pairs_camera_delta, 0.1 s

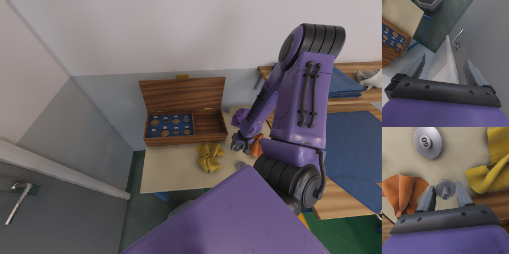R 269 118 750, 0 58 81, -100 3 -2, 48. L -519 -12 160, 0 58 81, -85 42 -30, 94. Base. Head -31 54. Camera 739, 0 -58 -81

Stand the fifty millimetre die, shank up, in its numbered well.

R: position x=+0 y=-2 z=-3 grip=-10 | L: position x=+0 y=+0 z=+0 | base forward=+0 left=+0 turn_left=+0.0
